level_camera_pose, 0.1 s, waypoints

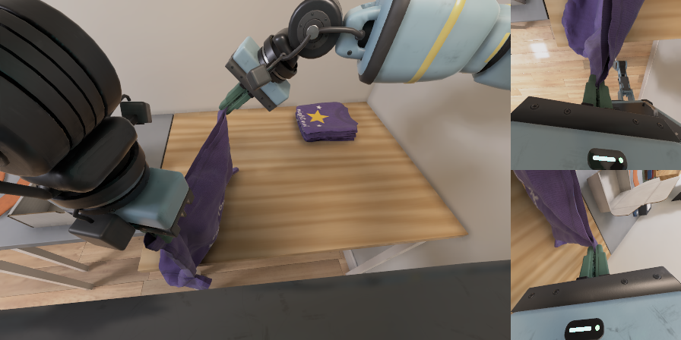R -58 245 359, -69 71 13, -70 -70 14, 2. L -125 266 100, 0 100 1, 98 0 -19, 3. Base. Head -5 52. Camera 551, 0 79 62, 100 0 0
R485561340431571513430430514002 L469566275500600501598500481003 B500500500 E500500

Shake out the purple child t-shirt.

R490569345432573508428432510000 L479574278500600501598500480000 E500499
